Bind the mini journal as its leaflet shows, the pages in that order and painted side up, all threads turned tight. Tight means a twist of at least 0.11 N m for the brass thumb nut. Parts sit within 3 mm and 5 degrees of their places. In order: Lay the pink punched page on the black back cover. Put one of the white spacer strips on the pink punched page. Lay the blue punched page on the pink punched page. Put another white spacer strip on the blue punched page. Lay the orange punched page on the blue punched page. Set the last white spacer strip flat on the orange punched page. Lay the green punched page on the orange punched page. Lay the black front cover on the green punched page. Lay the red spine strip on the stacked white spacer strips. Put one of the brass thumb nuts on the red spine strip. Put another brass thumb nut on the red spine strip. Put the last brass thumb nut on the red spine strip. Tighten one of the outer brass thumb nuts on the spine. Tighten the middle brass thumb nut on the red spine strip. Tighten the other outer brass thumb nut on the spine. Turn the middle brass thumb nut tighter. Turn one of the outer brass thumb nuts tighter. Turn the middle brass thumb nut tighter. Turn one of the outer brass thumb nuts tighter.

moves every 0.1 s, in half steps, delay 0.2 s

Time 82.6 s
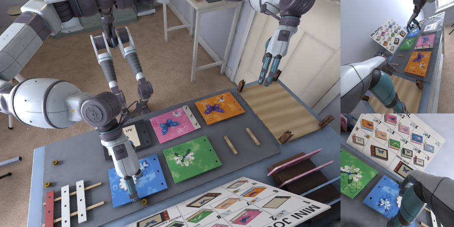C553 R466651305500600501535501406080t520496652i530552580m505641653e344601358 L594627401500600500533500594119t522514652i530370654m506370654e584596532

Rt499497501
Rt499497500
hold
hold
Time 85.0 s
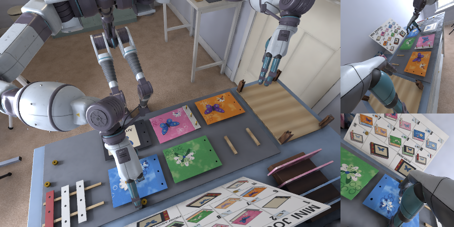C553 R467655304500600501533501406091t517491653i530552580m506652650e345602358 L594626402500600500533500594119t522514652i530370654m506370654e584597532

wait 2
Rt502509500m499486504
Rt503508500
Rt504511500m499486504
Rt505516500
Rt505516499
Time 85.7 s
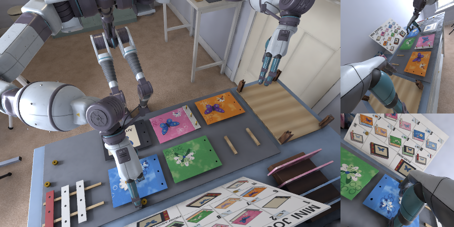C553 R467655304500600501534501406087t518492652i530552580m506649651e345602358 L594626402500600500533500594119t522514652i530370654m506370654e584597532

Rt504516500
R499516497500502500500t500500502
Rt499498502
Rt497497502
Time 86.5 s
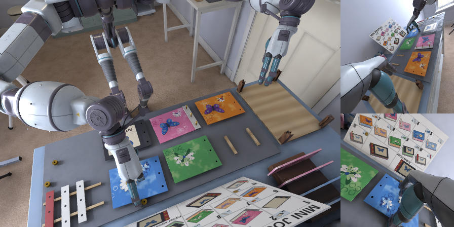C553 R467655303500600501533501406080t520497654i530552580m505644652e346602358 L594627402500600500533500594119t522514652i530370654m506370654e584597532

R499502502t499504500
R497484501
R499458502
R504436508
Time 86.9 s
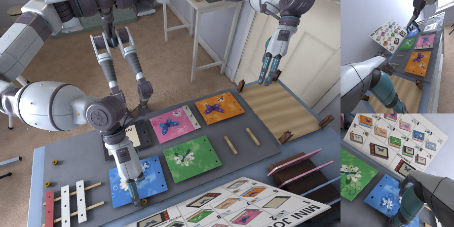C553 R467655304500600501533501406081t519497653i530552580m505644652e346602358 L594627402500600500533500594119t522514652i530370654m506370654e584597532

R518444538500498500500e509476497
R533466570e515478496
R542486588500496500500
R546496593
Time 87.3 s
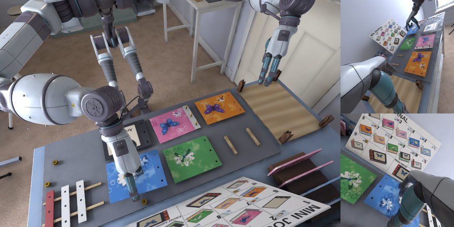C553 R468645307500600501534501406081t518496653i530552580m505643653e346598358 L594626401500600500533500594119t522514652i530370654m506370654e584596532

R545500595500496500500
R545502595e539500495
R545500595502496501500e542498494
R547498596502496501500e549498494
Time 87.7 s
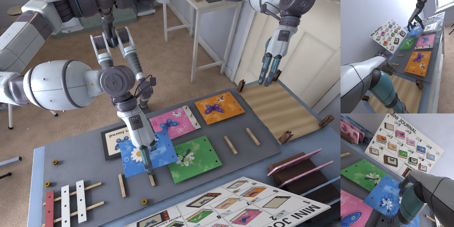C553 R477643326500600500536500407081t518496653i530552580m505643653e351598357 L594627401500600500533500594119t522514652i530370654m506370654e584597532

R545500595499496502500e551504495
R543500591e557502497
R538502583500498500500e552502498
R532504567502498501500
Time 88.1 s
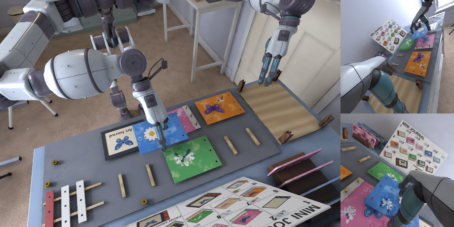C553 R487643346500600500538500408081t518496653i530552580m505643653e361598356 L594627401500600500533500594119t522514652i530370654m506370654e584597532

R520510542502498501500
R508516520
R502514504
hold
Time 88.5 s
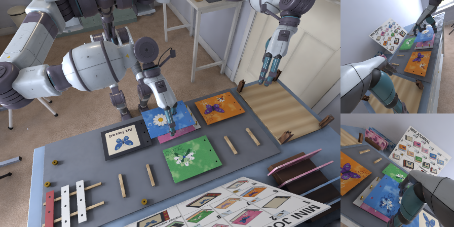C553 R493644360500600500540500408081t518496653i530552580m505643653e371598355 L594627401500600500533500594119t522514652i530370654m506370654e584596532

hold
hold
hold
hold
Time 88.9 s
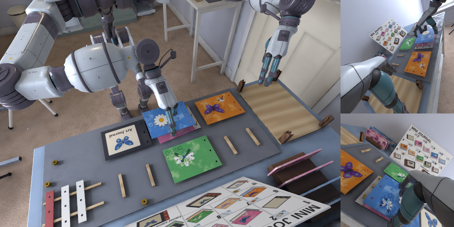C553 R494646361500600500540500408081t518496653i530552580m505643653e371600356 L594627401500600500533500594119t522514652i530370654m506370654e584596532

hold
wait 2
R502500501
R506500502500498500500
R511502502
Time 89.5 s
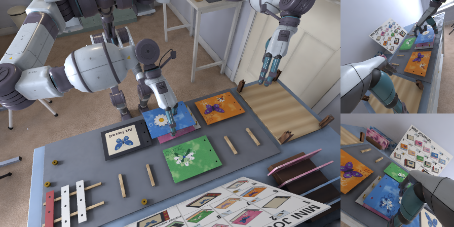C553 R494646361500600500540500408081t518496653i530552580m505643653e371600356 L594627401500600500533500594119t522514652i530370654m506370654e584596532

R512502503
R512502503
R511500502
R511500502500498500500
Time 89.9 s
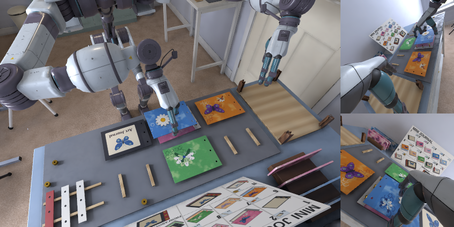C553 R495646361500600500541500409081t518496653i530552580m505643653e373600356 L594627401500600500533500594119t522514652i530370654m506370654e584596532

R511500502
R511502502
R511502502498498499500
R508504503
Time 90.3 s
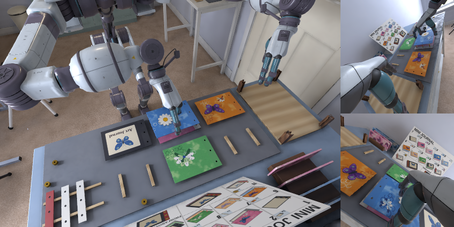C553 R498646362500600500541500409081t518496653i530552580m505643653e375600356 L594627401500600500533500594119t522514652i530370654m506370654e584596532

R503506502
R502508501e503496499
R500506500
R500506500
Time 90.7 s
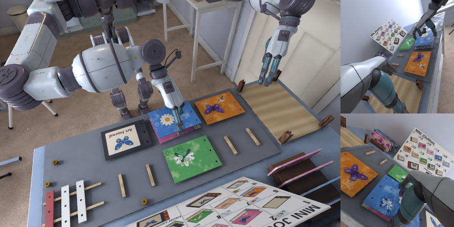C553 R499647362500600499542499409081t518496653i530552580m505643653e376601356 L594627401500600500533500594119t522514652i530370654m506370654e584596532

R500508500
R500510500
R500510500
R500508500
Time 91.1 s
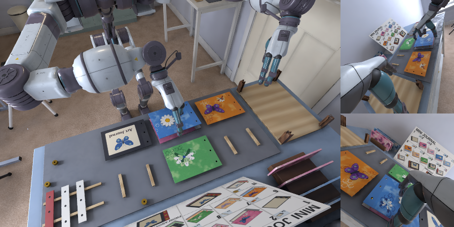C553 R500649362500600499542499409081t518496653i530552580m505643653e376601356 L594627401500600500533500594119t522514652i530370654m506370654e584597532

hold
hold
hold
R500490500
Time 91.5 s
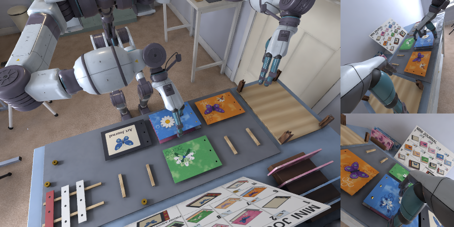C553 R500650362500600499542499409081t518496653i530552580m505643653e376602356 L594627401500600500533500594119t522514652i530370654m506370654e584597532

R500482500
R498478499
R494480498
R483488496502502501500
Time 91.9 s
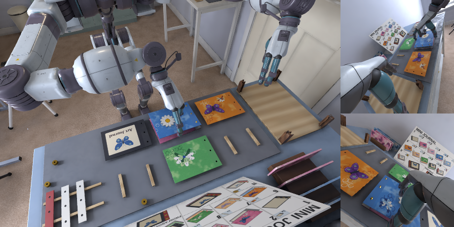C553 R500649362500600499542499409081t518496653i530552580m505643653e376601356 L594627401500600500533500594119t522514652i530370654m506370654e584597532

R477496494502504501500
R476500493
R477500494500502500500e477494499
hold
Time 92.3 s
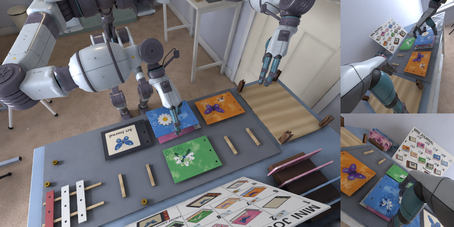C553 R497646362500600500541500409081t518496653i530552580m505643653e374600356 L594627401500600500533500594119t522514652i530370654m506370654e584597532

hold
R500500500
hold
hold
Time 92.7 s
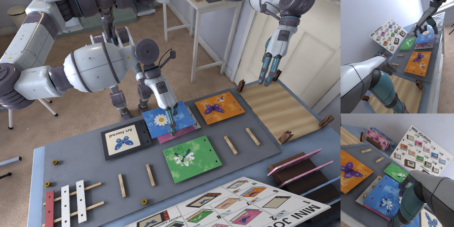C553 R494646361500600500540500408081t518496653i530552580m505643653e371599356 L594626401500600500533500594119t522514652i530370654m506370654e584596532

hold
R502500501
R508502503
R511502502
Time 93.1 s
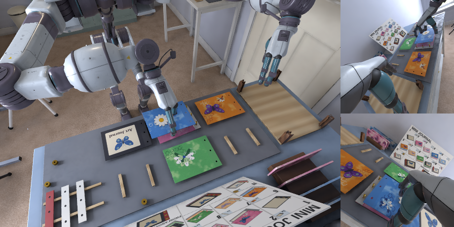C553 R494646361500600500540500408081t518496653i530552580m505643653e371599356 L594627401500600500533500594119t522514652i530370654m506370654e584596532

R512502503
R511500502500498500500
R511502502
R511502502
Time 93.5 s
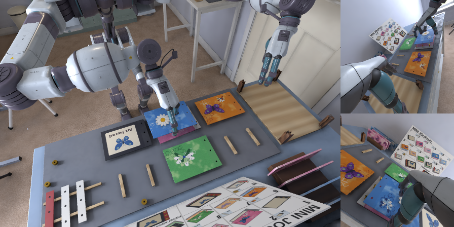C553 R495646361500600500540500408081t518496653i530552580m505643653e373600356 L594627401500600500533500594119t522514652i530370654m506370654e584596532

R511502502
R511500502500498500500
R511502502
R509504501
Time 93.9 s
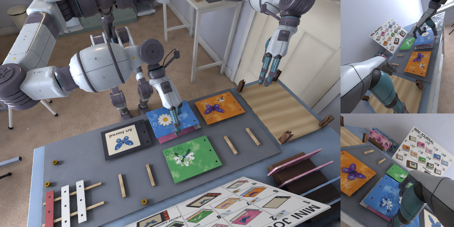C553 R498646362500600500541500409081t518496653i530552580m505643653e375600356 L594627401500600500533500594119t522514652i530370654m506370654e584596532

R506506502
R502506501
R500506500
R498508499
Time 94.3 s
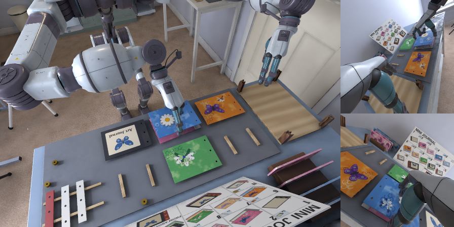C553 R500647362500600500542500409081t518496653i530552580m505643653e376601356 L594627401500600500533500594119t522514652i530370654m506370654e584596532

R500508500
R500508500
R500508500
R500508500
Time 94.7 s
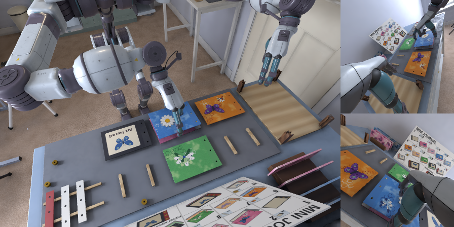C553 R499649362500600500542500409081t518496653i530552580m505643653e376602356 L594627401500600500533500594119t522514652i530370654m506370654e584596532

hold
R500502500
hold
hold
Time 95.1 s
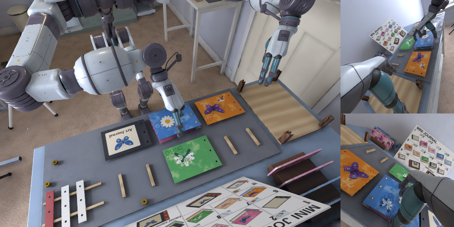C553 R500650362500600500542500409081t518496653i530552580m505643653e376602356 L594627401500600500533500594119t522514652i530370654m506370654e584596532

hold
R500502500
R500506500e498496499
R500510500
R500510500
R500510500
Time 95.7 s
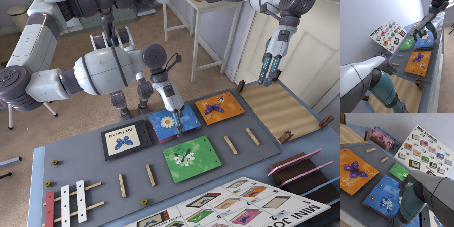C553 R499651362500600500542500409081t518496653i530552580m505643653e376602356 L594627401500600500533500594119t522514652i530370654m506370654e584597532

R500510500
R500510500
R500510500
R500508500
